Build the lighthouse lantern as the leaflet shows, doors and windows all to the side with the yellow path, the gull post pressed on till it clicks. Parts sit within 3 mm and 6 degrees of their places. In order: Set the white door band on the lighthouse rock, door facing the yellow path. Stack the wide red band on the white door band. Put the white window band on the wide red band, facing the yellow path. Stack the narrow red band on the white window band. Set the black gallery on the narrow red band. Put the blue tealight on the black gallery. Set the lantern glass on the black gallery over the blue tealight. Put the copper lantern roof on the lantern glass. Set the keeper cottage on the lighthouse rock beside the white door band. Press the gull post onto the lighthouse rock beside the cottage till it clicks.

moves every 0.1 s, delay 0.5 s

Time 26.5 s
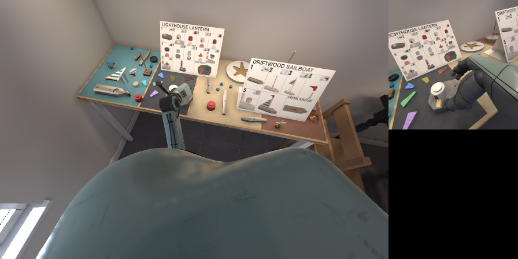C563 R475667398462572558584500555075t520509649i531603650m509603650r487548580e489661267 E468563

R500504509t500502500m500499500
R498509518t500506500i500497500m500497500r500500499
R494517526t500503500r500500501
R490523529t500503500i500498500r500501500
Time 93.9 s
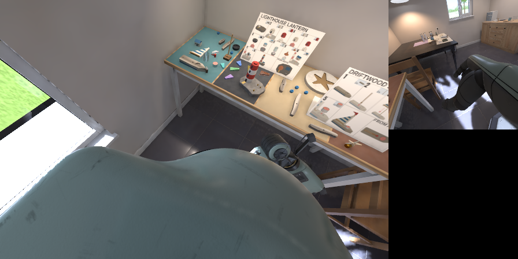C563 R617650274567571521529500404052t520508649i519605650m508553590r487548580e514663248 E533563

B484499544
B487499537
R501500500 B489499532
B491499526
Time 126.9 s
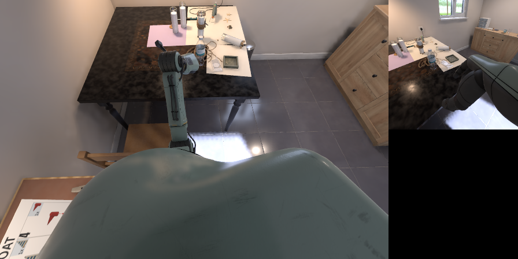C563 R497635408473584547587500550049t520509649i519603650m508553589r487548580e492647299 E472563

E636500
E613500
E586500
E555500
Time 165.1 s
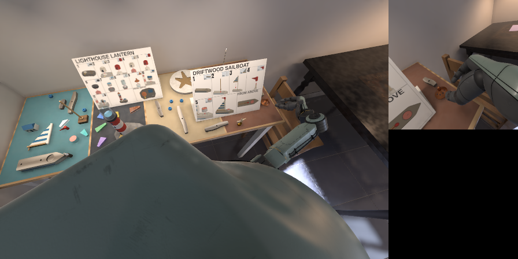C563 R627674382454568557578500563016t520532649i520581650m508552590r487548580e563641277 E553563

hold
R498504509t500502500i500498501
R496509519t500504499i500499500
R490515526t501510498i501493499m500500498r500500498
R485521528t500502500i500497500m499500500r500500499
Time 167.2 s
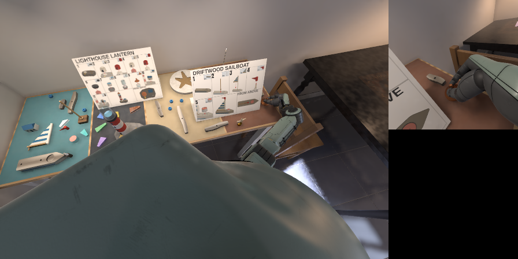C563 R619688399455568558579500562000t519541649i522569650m507552589r487548579e561637287 E553563

R515472483493513496500
R519470477492517495500t503518494m500500496r500501497
R522467471491519495500
R520465465492517497500m500500497r500501497
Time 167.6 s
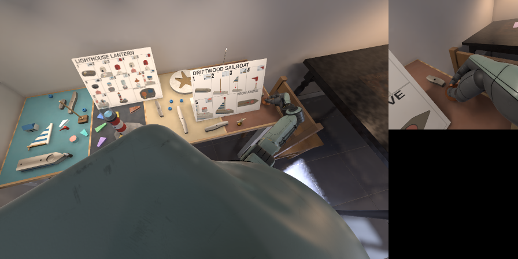C563 R619684399457569558580500560000t519542648i522568650m508552583r487548574e560638286 E553563

R515460460496512499500m500501498
R509458457500506500500
R504456456503500501500m500501499r500501499
R499456456505496502500
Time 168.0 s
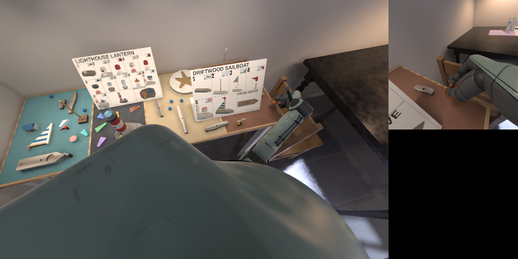C563 R627672390474578558591500541000t519542648i522568650m508553579r487550570e555643282 E553563

R497456456506495503500
R497456456506495503500
R496457456506494503500
R496459458505494502500
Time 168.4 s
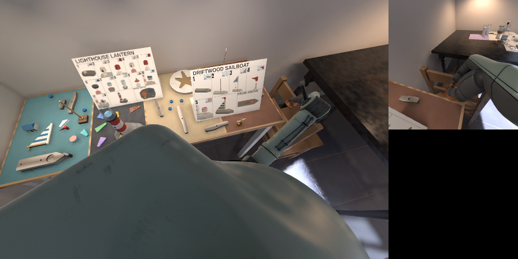C563 R634654372485580558597499526000t519542648i522568650m508553577r487550568e554646277 E553563

R496462461504494502500t504519494
R496469468504495502500
R497479478503496502500
R499489488
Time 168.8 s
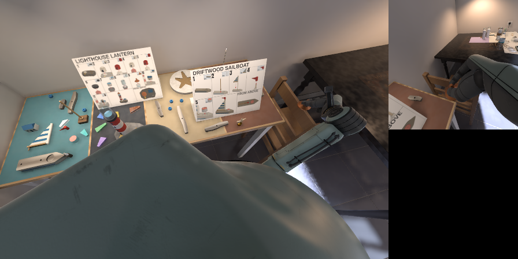C563 R632634353479574564595500531000t519542648i522568650m508554576r487551567e558648269 E553563

R500495496
hold
R500500500
hold
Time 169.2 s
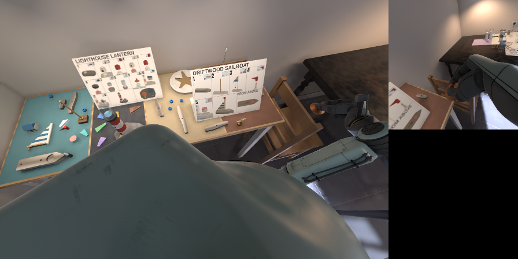C563 R631619337474569568593499537000t520542648i522568650m508554576r487551567e564646262 E553563

B499500499
B494500498
B487500496
B481500493
B474500491
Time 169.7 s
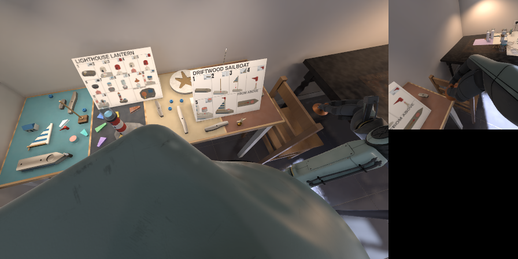C563 R630617335472568567592500538000t520542648i522568650m508554576r487551567e566645261 E553563

B467500489
B462500486
B457501483
B452501482
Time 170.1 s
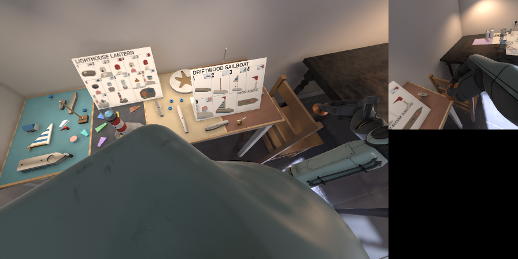C563 R630618335472568567592500539000t520542648i522568650m508554576r487551567e565645260 E553563

R499499499 B447501482
B444501480
R499499499 B441501477
B439501477
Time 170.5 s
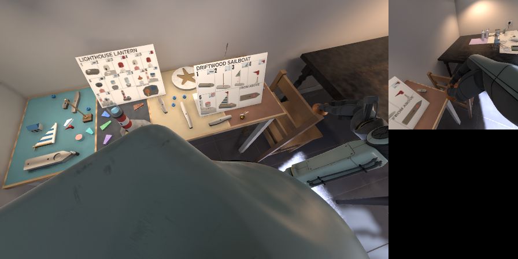C563 R630617335472568567592500539000t520542648i522568650m508554576r487551567e566645261 E553563

B437501476
B437501476
B437501476
B439501476
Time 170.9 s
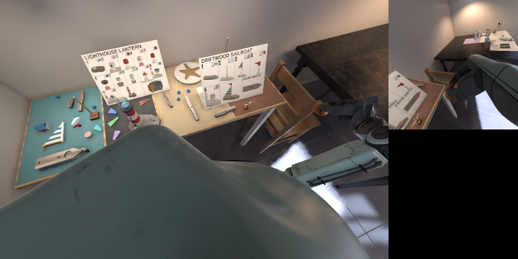C563 R630617335472568567592500539000t520542648i522568650m508554576r487551567e566645261 E553563

B440502476
B443501478
B446501481
B450501481
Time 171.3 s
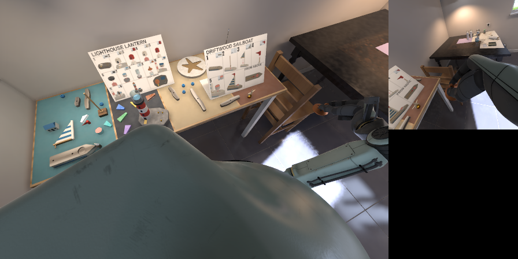C563 R630617335472568567592500539000t520542648i522568650m508554576r487551567e566645261 E553563

B454501482
R501501502 B459501485
Rt505519494 B465501488
B471501490
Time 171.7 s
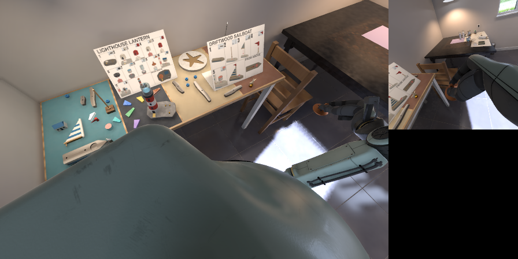C563 R630617335472568567592500539000t520542648i522568650m508554576r487551567e566645261 E553563

B478500493
B485500495
R501501501 B491500496
B497500498
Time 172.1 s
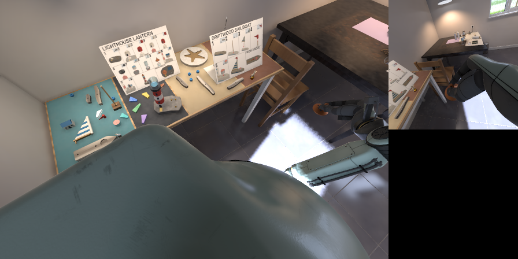C563 R630617335472568567592500539000t520542648i522568650m508554576r487551567e566645261 E553563

B500500503
B501500510
Rt502519493 B501500517
R499499500 B501500524
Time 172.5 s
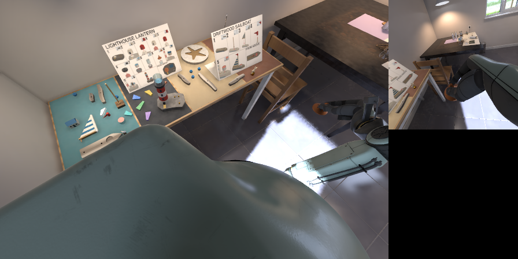C563 R630617335472568568592500539000t522542649i522568650m508554576r487551567e566645261 E553563

R499499501 B501500530
B501500536
R499500501 B501500541
B501500546
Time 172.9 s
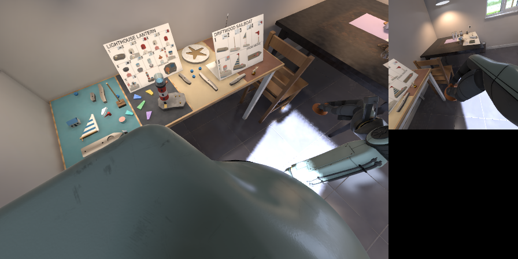C563 R630617335472568567592500539000t522542649i522568650m508554576r487551567e566645261 E553563

B501500550
B502500554
B502500558
R500500501 B502500562
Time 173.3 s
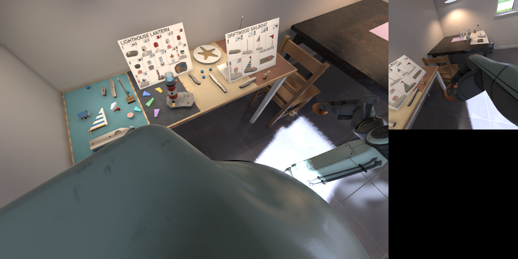C563 R630617335472568567592500539000t521542648i522568650m508554576r487551567e566645261 E553563

B502500564
B502500565
B502500567
B502501567
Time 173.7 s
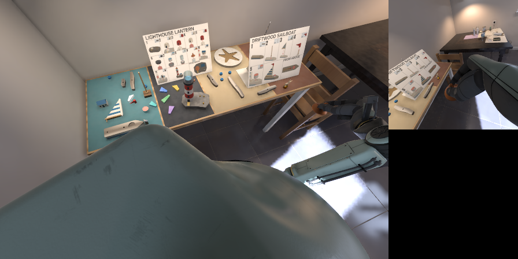C563 R630617335472568567592500539000t521542648i522568650m508554576r487551567e566645261 E553563

B502501568
B502501567
B502501565
B502501564
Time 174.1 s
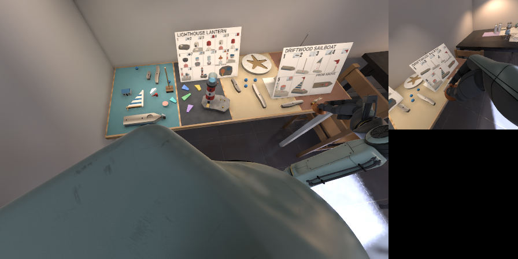C563 R630617336472568567592500539000t521542648i522568650m508554576r487551567e565645263 E553563

B502501562
B502501558
B501501555
B501501551
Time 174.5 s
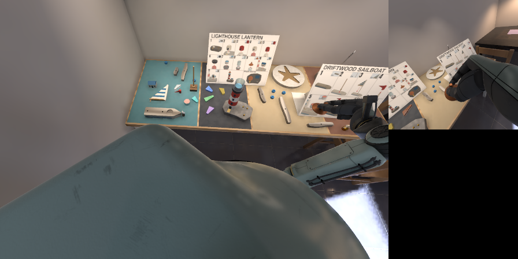C563 R630617336472568567592500539000t521542648i522568650m508554576r487551567e566645261 E553563

B501501547
R500500499 B501501541
B501501536
Rt501519493 B501501530
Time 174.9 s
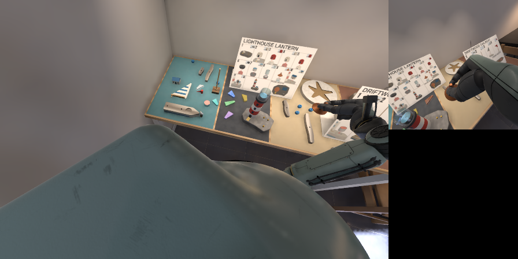C563 R630617336472568567592500539000t521542648i522568650m508554576r487551567e565645263 E553563

B501501524
R500499499 B500501518
B500501513
R501500498
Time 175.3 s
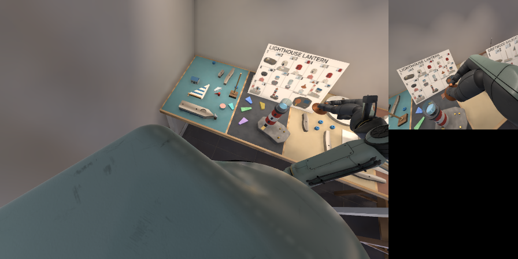C563 R630617335472568567592500539000t521542648i522568650m508554576r487551567e566645261 E553563

R501500499
hold
hold
hold
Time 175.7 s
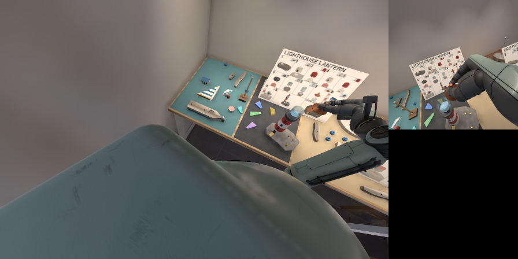C563 R630617335472568567592500539000t520542648i522568650m508554576r487551567e566645261 E553563

R501504499500504500500 B500500500
R502508499500509500500
R502511499500511500500
R503512499500512500500
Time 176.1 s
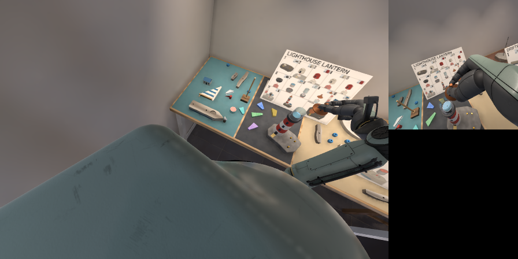C563 R630617335472568567592500539000t520542648i522568650m508554576r487551567e566645261 E553563

R502509499501510499500
R501505500500506499500
R501503500500504500500
R501501500
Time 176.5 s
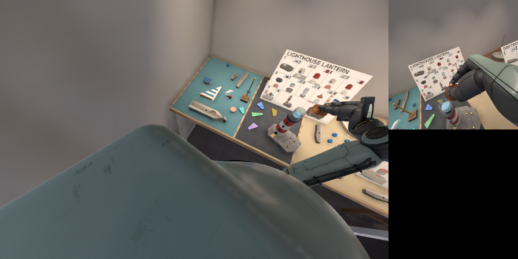C563 R631619335478568570595500530000t520542648i522568650m508554576r487551567e562648261 E553563

R500501500
hold
hold
hold
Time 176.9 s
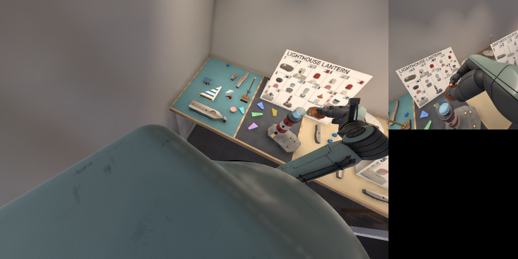C563 R633623335487568572598500519000t520542648i522568650m508554576r487551567e558650261 E553563

hold
R492500504
R484500509500501500500
R478501514
R476503515
R482506511
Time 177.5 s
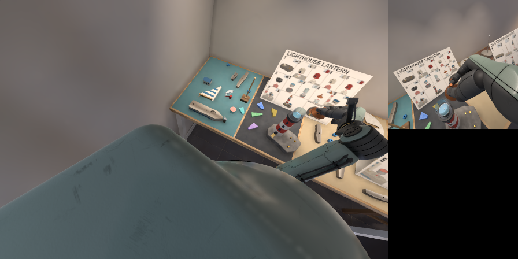C563 R633623335488568572599500517000t520542648i522568650m508554576r487551567e557651260 E553563

R490509506
R496509502
R499507500
R500506500
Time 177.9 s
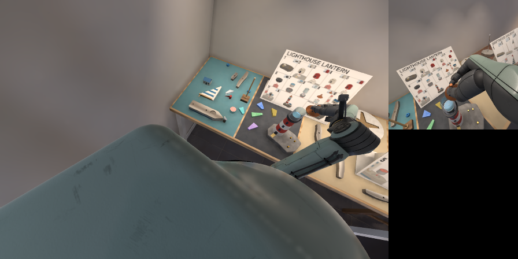C563 R627624338489568573599500516000t520542648i522568650m508554576r487551567e553652262 E553563

R500506500
R501505500
R501504500
hold
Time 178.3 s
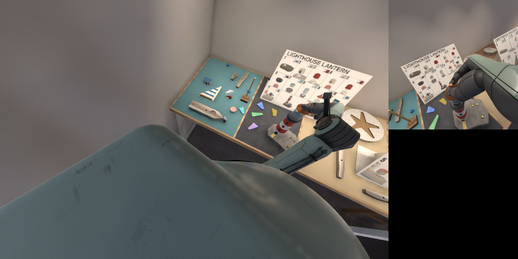C563 R621627342489568572599500516000t520542648i522568650m508554576r487551567e548654262 E553563

hold
hold
Rt501510497i501491497
Rt501500500i500499500
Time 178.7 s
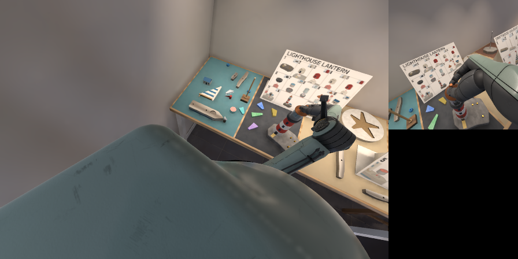C563 R621630342488568573599500516000t520542648i522568650m508554576r487551567e547655261 E553563

Rt500499500i500501500
hold
Rt500500499i500500499
Rt500499500i500501500
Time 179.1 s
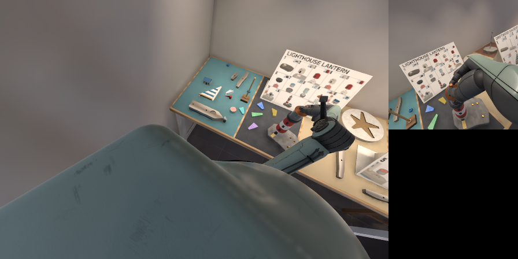C563 R621630342488568573599500516000t520542648i522568650m508554576r487551567e546655261 E553563

Rt500496500i499505500m500500501r500500501
Rt500495500i499506500m500501504r500498506
Rt500497500i499504500m500500506
Rm500496507r500499506
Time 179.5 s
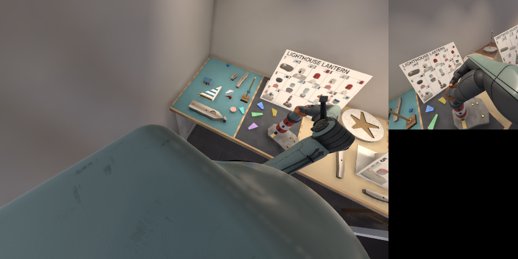C563 R621630342488568573599500516003t520540649i522570650m508554576r487551567e546655261 E553563

Rt500501500m500498507r500499506
Rm500500506r500499506
Rm500502504
Rm500500503
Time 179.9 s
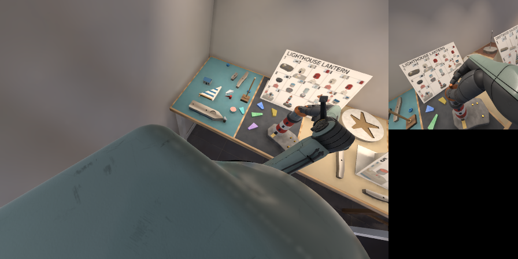C563 R621630342488568573599500516008t520537648i521574650m508554578r487551569e546655261 E553563

Rm500500502
R501496496t500497501i500502500
R502490488
R504483479499500501500t500497500i500503500
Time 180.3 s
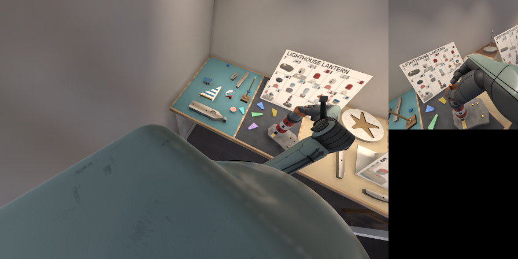C563 R621630342488568573599500516009t520536648i521576650m508552586r487549578e546655261 E553563

R505477472
R505476472t500498500i499502500
R502481478500499500500t500495500i499505500
R493487490499497500500t500492500i499508500
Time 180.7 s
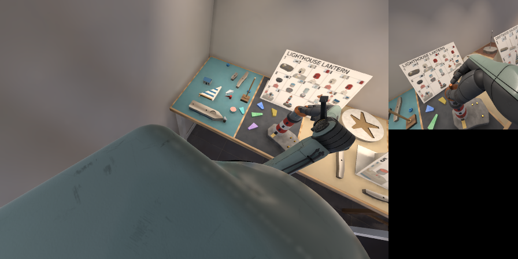C563 R622629341488568573599500516010t520536649i521577650m508552589r487548579e547655261 E553563

R482494502499495500500t500490500i499510500
R470500514498492500500t500491500i499509500
R461505524497490499500
R456510532497488499500
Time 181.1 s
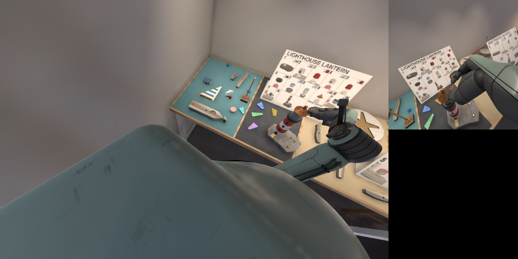C563 R624621330488568572599500516014t520533649i521579650m508553590r487548579e553653259 E553563

R455514535497488499500
R458516537497488499500
R460519539498488499500
R463522540498488500500
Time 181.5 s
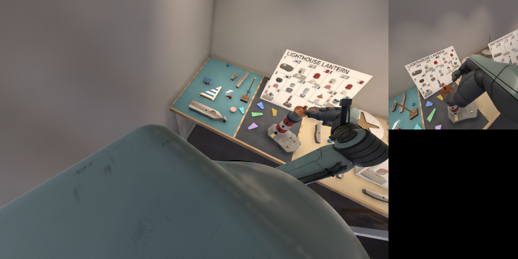C563 R616617330483569570597500523029t519523649i519590650m508553590r487548579e553652260 E553563

R465524541498489500500
R467524542499489499500
R468525543499489499500
R469525544499490499500
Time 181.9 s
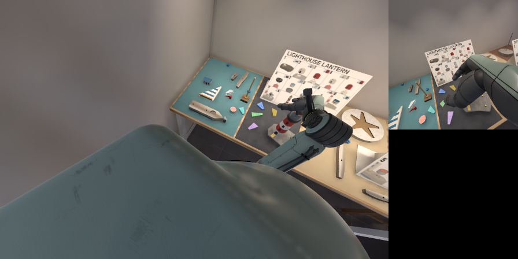C563 R594624347472574561591500542033t519520649i519592650m508553590r487548579e543655265 E553563

R471525546499491499500
R472525546499491498500
R473525546499491498500
R473526547499491499500
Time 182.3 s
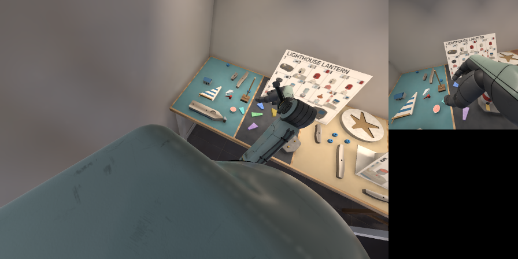C563 R579634362463576554583500555033t519520649i519592650m508553590r487548579e537656268 E553563

R474525547499492498500
R475525548499492498500
R475525548499492498500
R476525548499492497500
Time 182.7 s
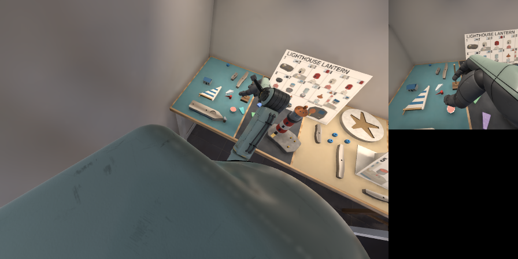C563 R565645382457578546574501568033t519520649i519592650m508553590r487548579e533655274 E553563

R477525547500493497500
R479523544500493498500
R481520539499494498500
R486515531500496498500
